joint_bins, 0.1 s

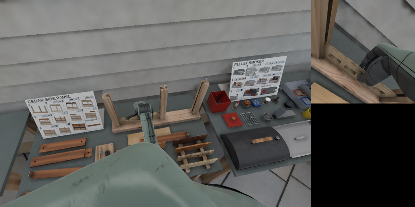R joints -75 19 70 4 -53 -4, 213 614 794, -3 -1 -100, 21 98 -1, 16, tips 19 36 149, 27 71 150, 5 71 149, -16 69 146. Torso joints 725. Base. Head 63 54. Camera 63 66 1696, 27 53 -81, 89 -45 0

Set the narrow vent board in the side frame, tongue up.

128 128 129 128 127 128 52 128 129 128 128 128 128 128 128 128 128 130 128 128 128 128 128 128 128
